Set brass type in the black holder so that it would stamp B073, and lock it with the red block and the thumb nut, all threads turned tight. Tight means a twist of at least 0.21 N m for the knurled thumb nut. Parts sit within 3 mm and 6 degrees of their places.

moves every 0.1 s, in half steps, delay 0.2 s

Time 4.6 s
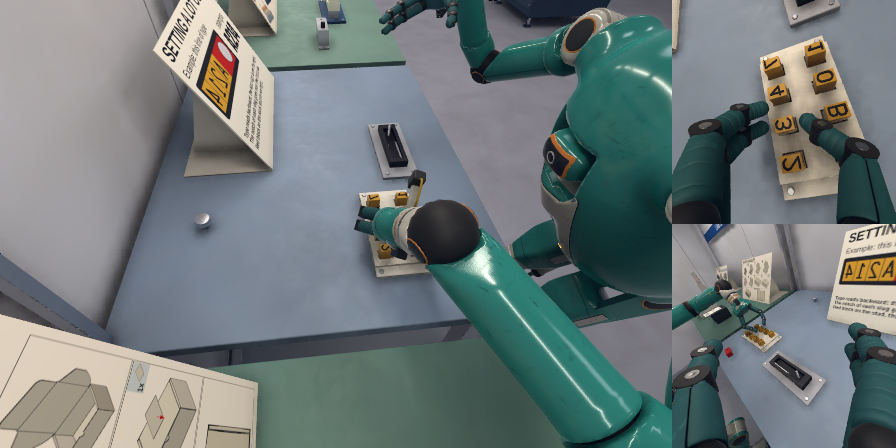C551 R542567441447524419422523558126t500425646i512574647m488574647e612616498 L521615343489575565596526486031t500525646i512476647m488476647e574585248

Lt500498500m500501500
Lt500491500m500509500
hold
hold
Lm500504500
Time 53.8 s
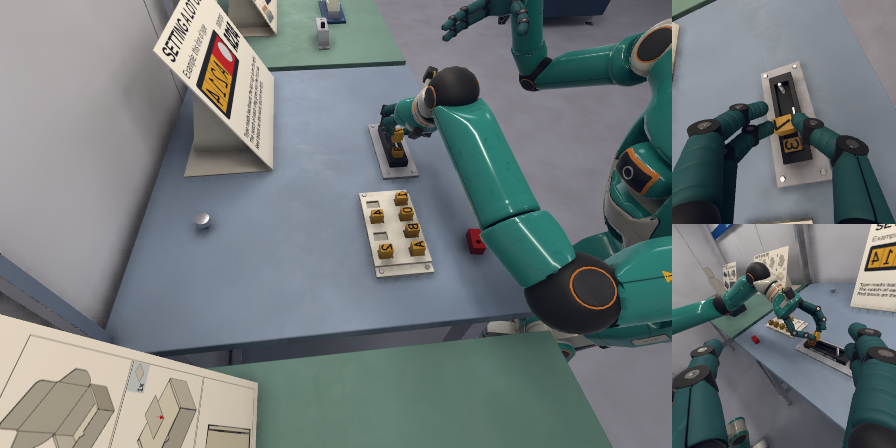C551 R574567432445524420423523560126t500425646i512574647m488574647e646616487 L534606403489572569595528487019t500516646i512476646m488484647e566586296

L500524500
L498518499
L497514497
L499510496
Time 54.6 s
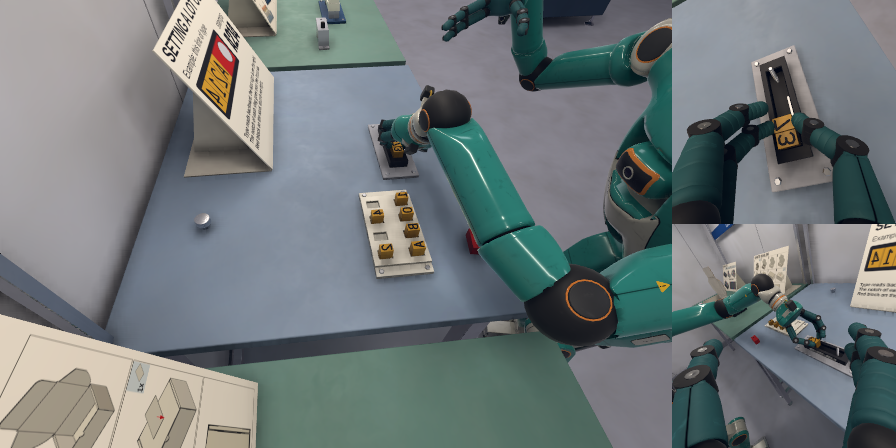C551 R574567432445524420423524560126t500425646i512574647m488574647e646616487 L534613402489572569594529484019t500516646i512476646m488484647e567590294

Lt500499499m500502499
Lt500498499m500503499
Lt500510499m500493499
Lt500517499m500487499
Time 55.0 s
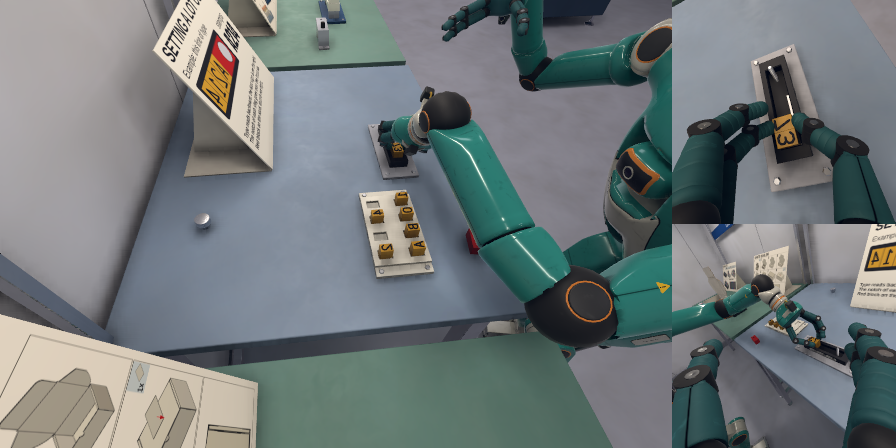C551 R574567432445524420423523560126t500425646i512574647m488574647e646616487 L534614402489572569594529484020t500517646i512476646m488484647e567591294

Lt500517498
Lt500512499m500493500
Lt500499500m500501500
Lt500493501
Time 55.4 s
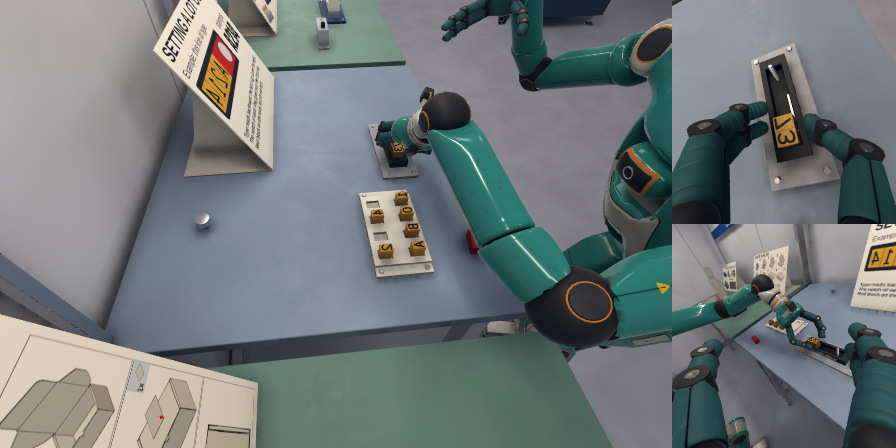C551 R574567432445524420423524560126t500425646i512574647m488574647e646616487 L534614401489572568594529484039t500531645i512476646m488474646e567591294

Lt500492501m500503500
Lt500495501
hold
hold
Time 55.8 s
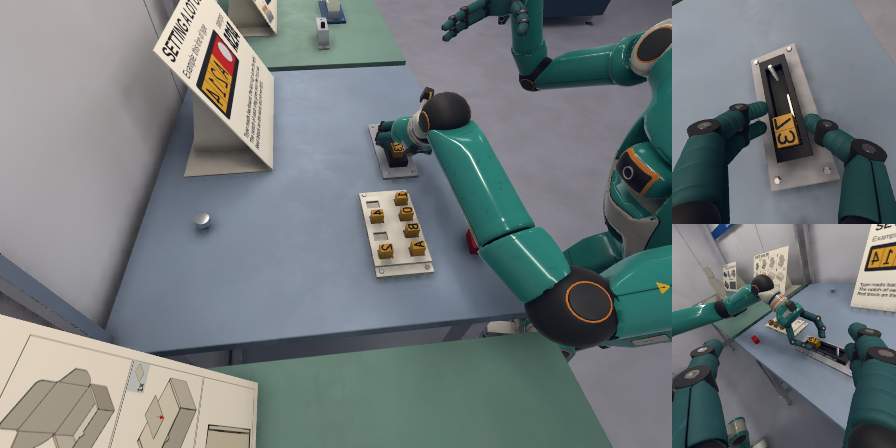C551 R574567432445524420423524560126t500425646i512574647m488574647e646616487 L534614402489572568594529484036t500528645i512476646m488474646e567591294

hold
L500486500
L501472498
L500462484e498488492
L499462465
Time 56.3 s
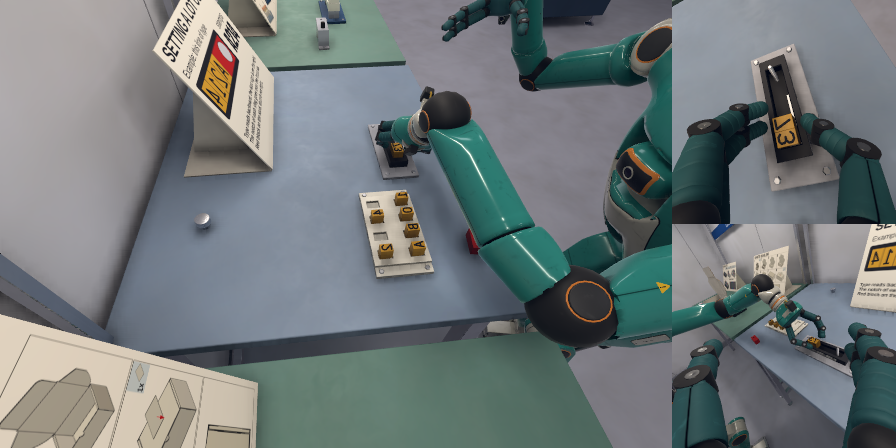C551 R574567432445524420423524560126t500425646i512574647m488574647e646616487 L534613402489572568594529484033t500526646i512476646m488475646e567590294

L500476434
L501492407498498499500
L500500395497498497500
L499500393
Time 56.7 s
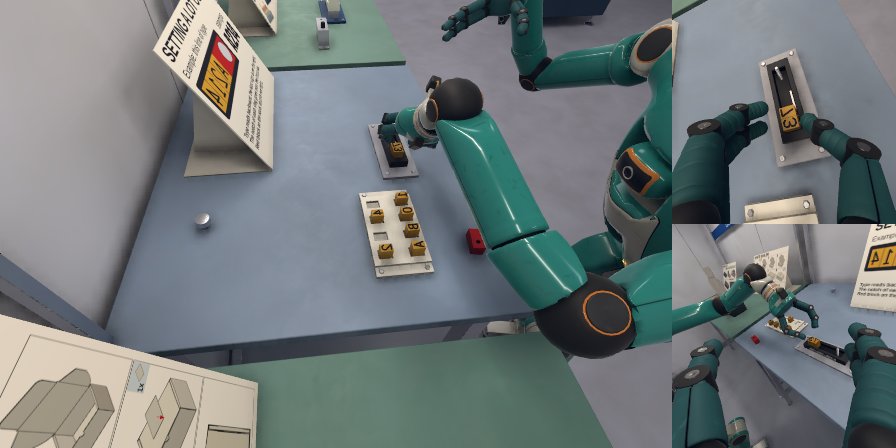C551 R574567432445524420423524560126t500425646i512574647m488574647e646616487 L534606396489572569594529484033t500526646i512476646m488475646e568588288

L499502393498498499500
L500504397497498497500
L500510411
L499518432
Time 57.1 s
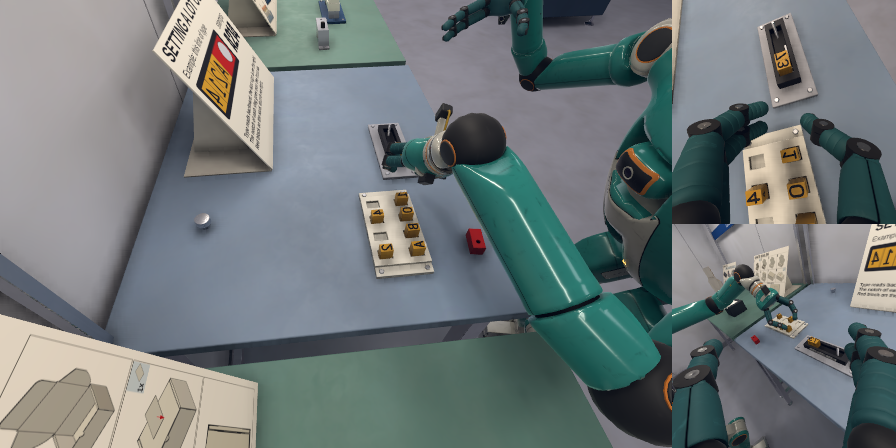C551 R574567432445524420423524560126t500425646i512574647m488574647e646616487 L534606370489573567595528486033t500526646i512476646m488475646e575587269

L498530461
L498538486
L499534496
L500524500
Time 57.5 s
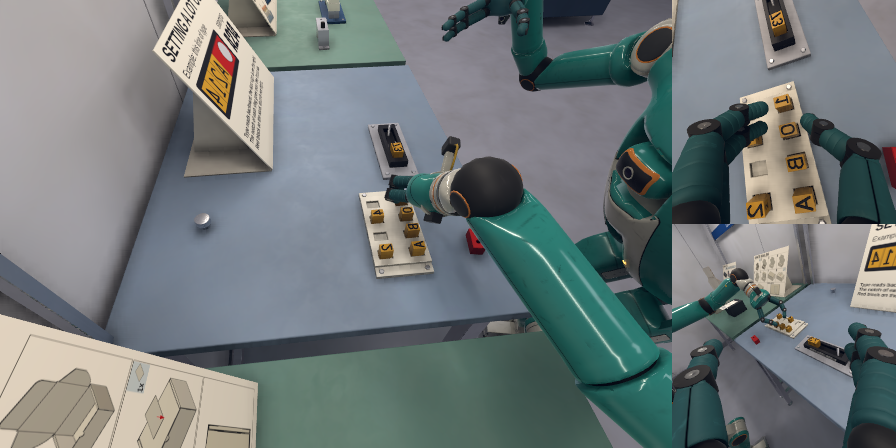C551 R574567432445524420423523560126t500425646i512574647m488574647e646616487 L534610355490574567595526486033t500526646i512476646m488475646e582588257

L500512500
hold
hold
Lt500490500m500509500
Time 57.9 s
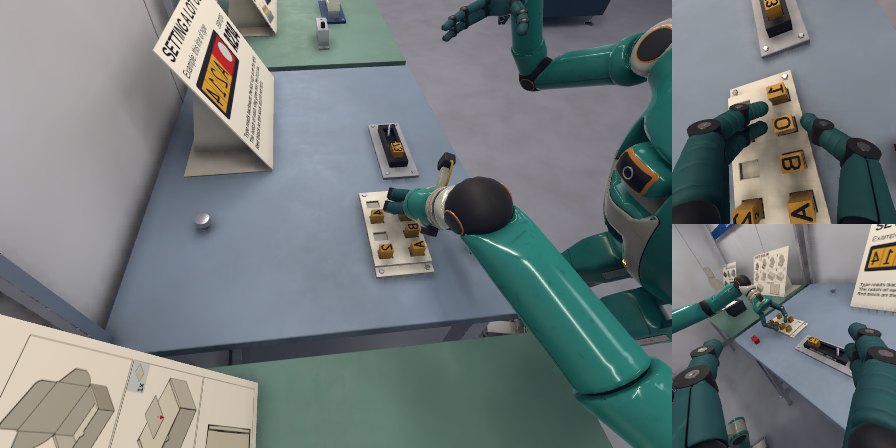C551 R574567432445524420423524560126t500425646i512574647m488574647e646616487 L534615354490574567595526486033t500526646i512476646m488475646e583590257

Lm500510500
hold
hold
Lt500496499m500505500
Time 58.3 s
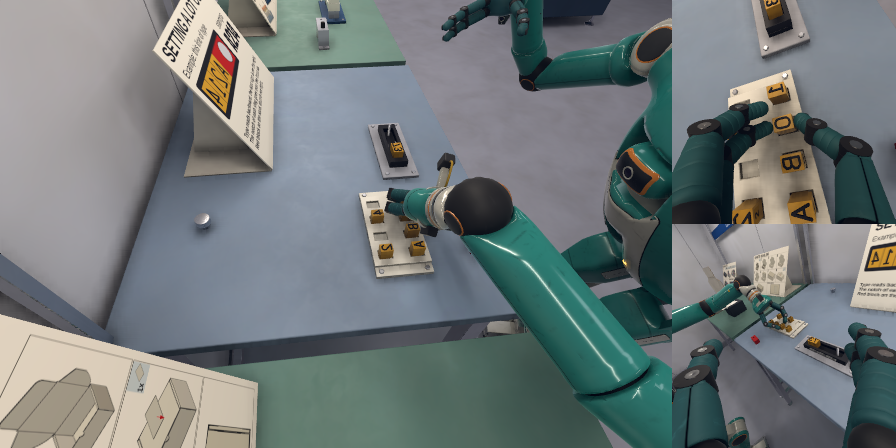C551 R574567432445524420423523560126t500425646i512574647m488574647e646616487 L534615354490574567595526486024t500519646i512476646m488481646e583590257

Lt500495499m500507500
Lt500493498m500509499
Lt500492498m500511498
Lm500512496
Lt500492497m500514494
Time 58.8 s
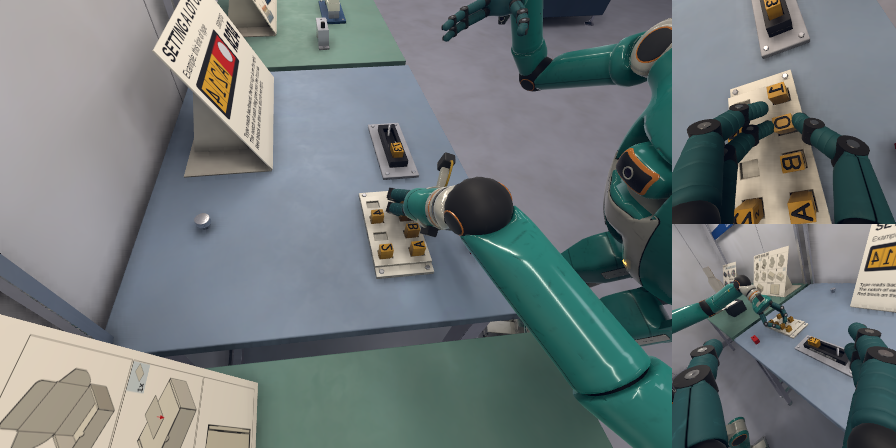C551 R574567432445524420423523560126t500425646i512574647m488574647e646616487 L534615354490574567595526486020t500517646i512476646m488483648e583590257

hold
hold
L500488502
L500472502
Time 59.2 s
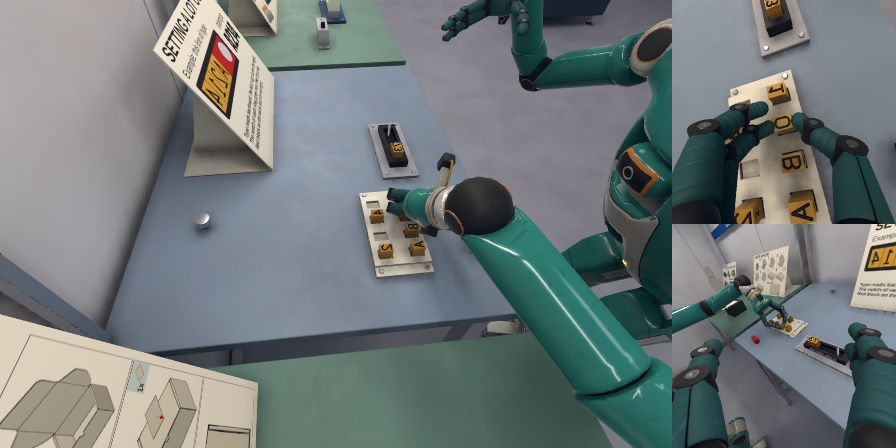C551 R574567432445524420423524560126t500425646i512574647m488574647e646616487 L534615354490574567595526486019t500516646i512476646m488484648e583590257

L500456508
L501452518
L500464548
L499482577
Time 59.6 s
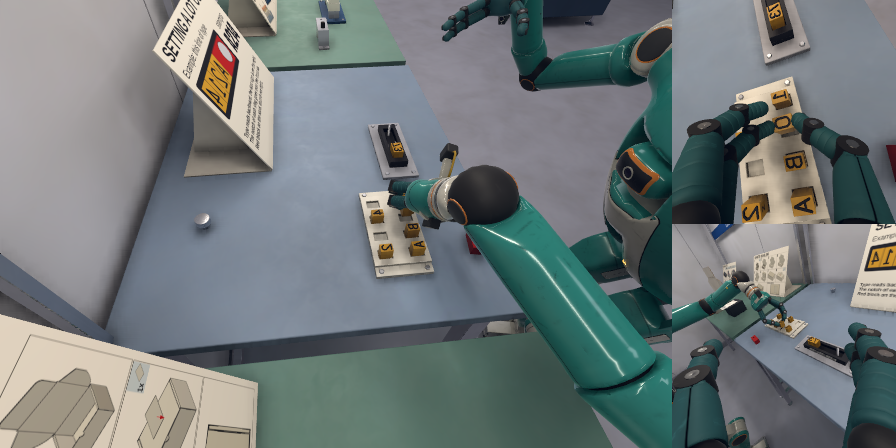C551 R574567432445524420423524560126t500425646i512574647m488574647e646616487 L534610355490574567595526486019t500516646i512476646m488484648e582588258

L500494597
L500498603500498500500
L500500605
L500500605
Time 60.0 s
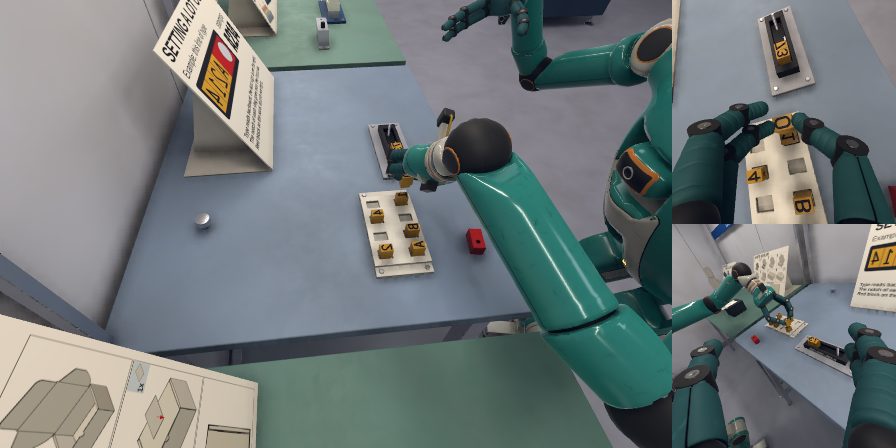C551 R574567432445524420423524560126t500425646i512574647m488574647e646616487 L534605367490574566595526486019t500516646i512476646m488484648e574586270

L500500605
L501500601
L503500582
L502498557
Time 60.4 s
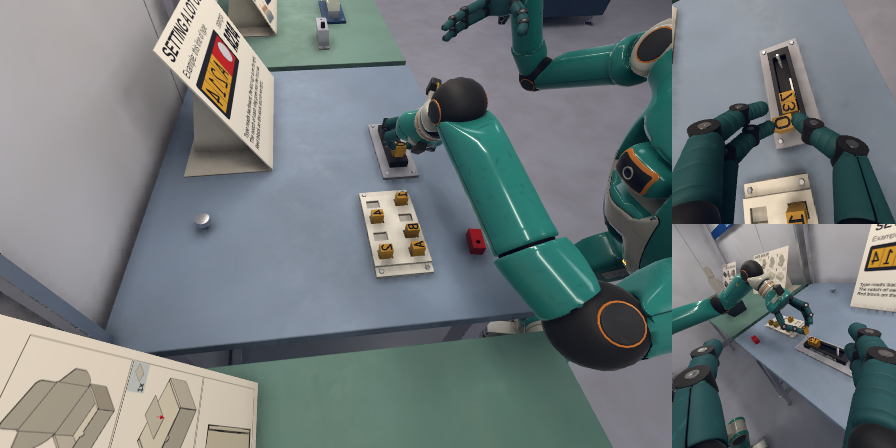C551 R574567432445524420423523560126t500425646i512574647m488574647e646616487 L534605393489574566596526486019t500516646i512476646m488484648e567586289

L499498529
hold
hold
hold
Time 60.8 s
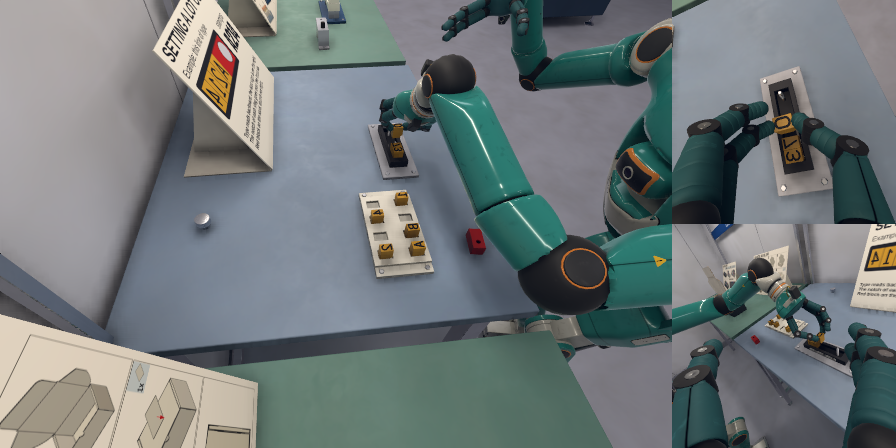C551 R574567432445524420423523560126t500425646i512574647m488574647e646616487 L534605407489574566596526486019t500516646i512476646m488484648e565585301

hold
L500508498500502502500
L499518496499504504500
L499526496
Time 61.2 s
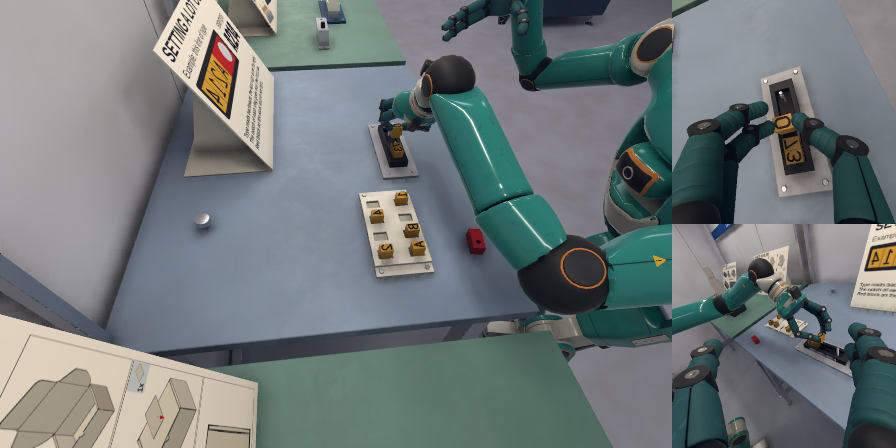C551 R574567432445524420423524560126t500425646i512574647m488574647e646616487 L534605407489574566595526486019t500516646i512476646m488484648e565585301

L500528498
L500524498
L500518498
L499512496
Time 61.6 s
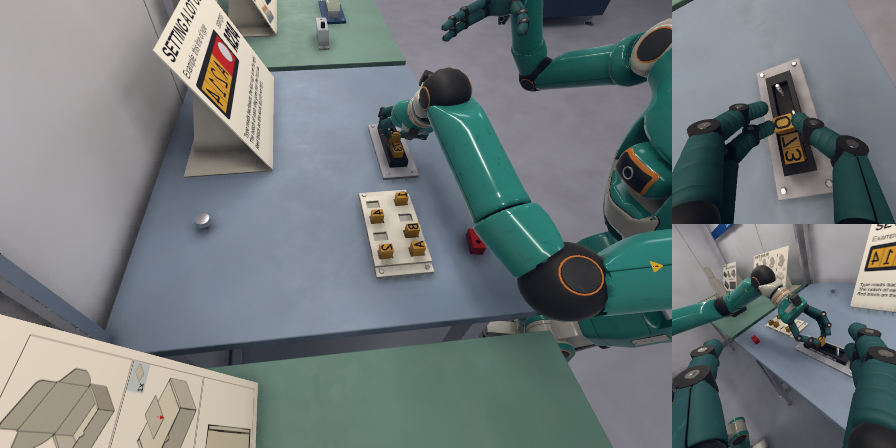C551 R574567432445524420423524560126t500425646i512574647m488574647e646616487 L534610406489574566595528485019t500516646i512476646m488484648e566587300

L499510496
L500508498
L500506498
hold
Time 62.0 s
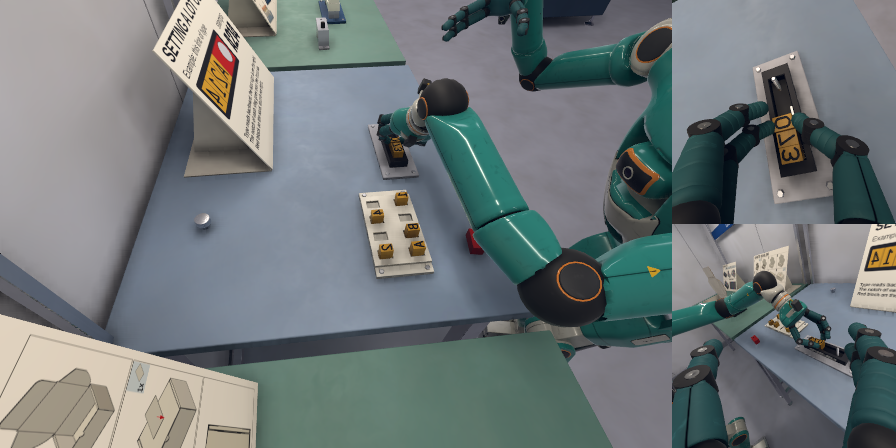C551 R574567432445524420423524560126t500425646i512574647m488574647e646616487 L534613406489574566595528485019t500516646i512476646m488484648e567589299

L500502498
hold
hold
Lt500515499m500487500
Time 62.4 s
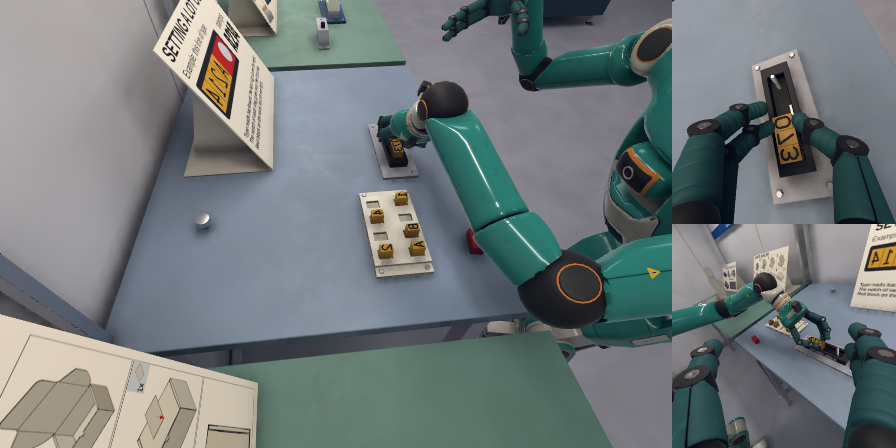C551 R574567432445524420423523560126t500425646i512574647m488574647e646616487 L534614405489574566595528485019t500516646i512476646m488484647e567590299

Lt500517498m500487499
Lt500517498
Lt500510500
Lt500498501m500501500
Lt500493501
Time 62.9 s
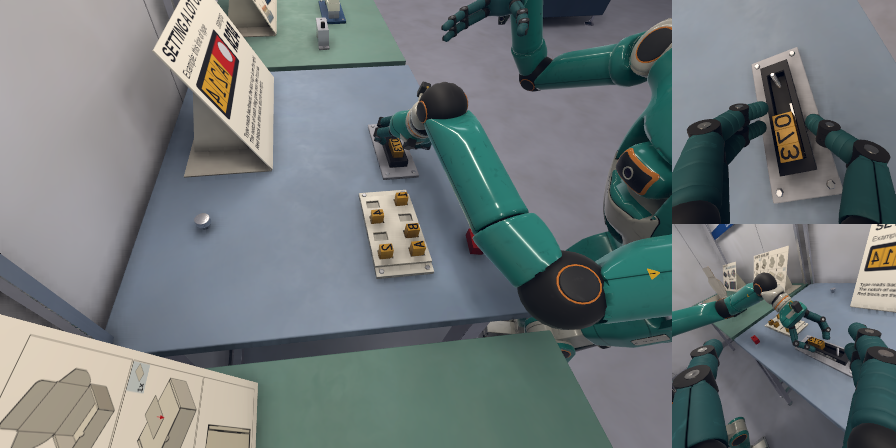C551 R574567432445524420423524560126t500425646i512574647m488574647e646616487 L534614405489574566595528485041t500533644i512476646m488473647e567590299

Lt500492501m500503500
hold
hold
hold
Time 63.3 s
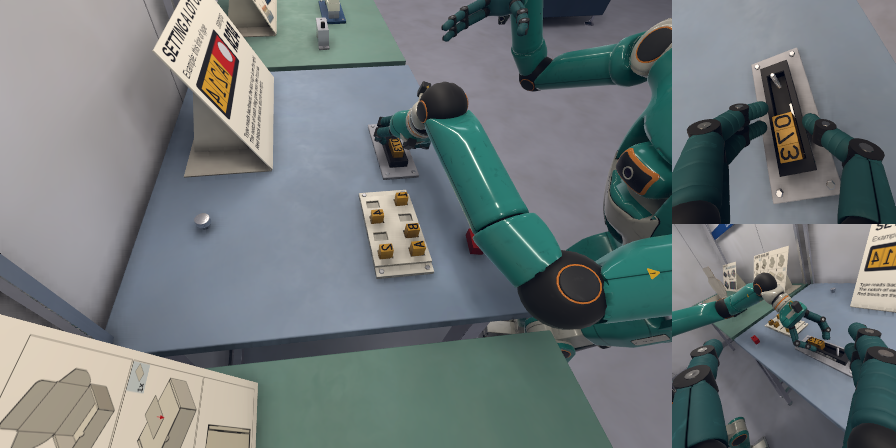C551 R574567432445524420423524560126t500425646i512574647m488574647e646616487 L534614405489574566595528485035t500527645i512476646m488475647e567590299

hold
L500486500
L501472498
L502462483
L501460463
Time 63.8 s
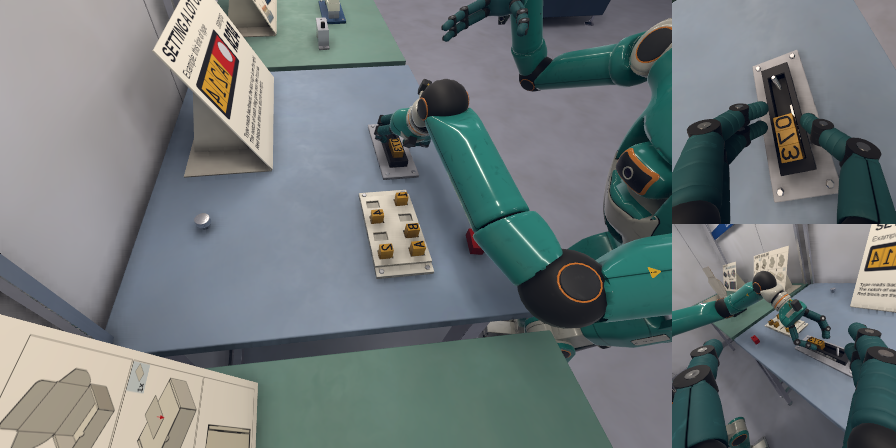C551 R574567432445524420423524560126t500425646i512574647m488574647e646616487 L534613405489574566595528485033t500526646i512476646m488475647e567589299

L500476430
L502492404500498498500
L501500392
L501502390
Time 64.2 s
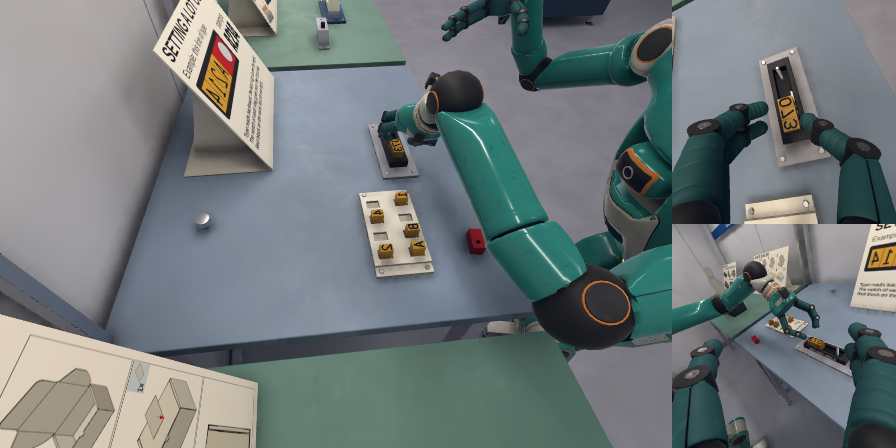C551 R574567432445524420423524560126t500425646i512574647m488574647e646616487 L534606394488574566595528485033t500526646i512476646m488475647e567586292

L503502392500500498500
L503502392
L501502392498500499500
L502504394
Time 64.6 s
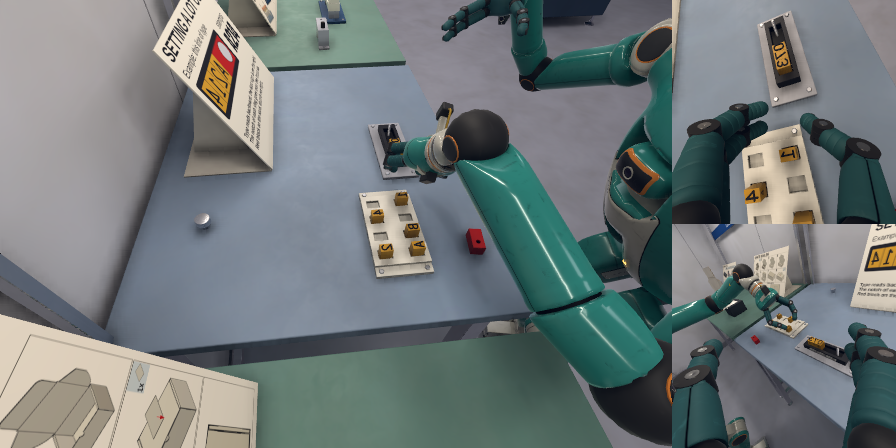C551 R574567432445524420423524560126t500425646i512574647m488574647e646616487 L534606370488574566595527486033t500526646i512476646m488475647e573586271

L501508409500500498500
L500516430
L500528459500500498500
L500538484
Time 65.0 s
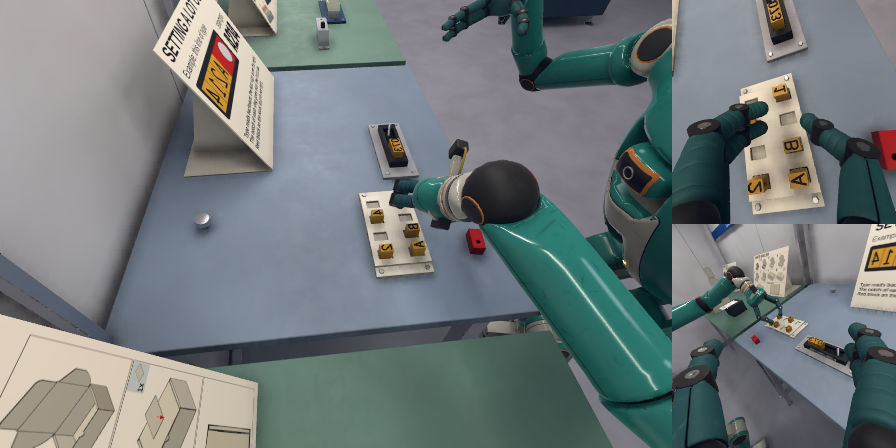C551 R574567432445524420423523560126t500425646i512574647m488574647e646616487 L535607348489575566596526487033t500526646i512476646m488475647e584584254

L499534496
L500524500
L500512500
L500506500
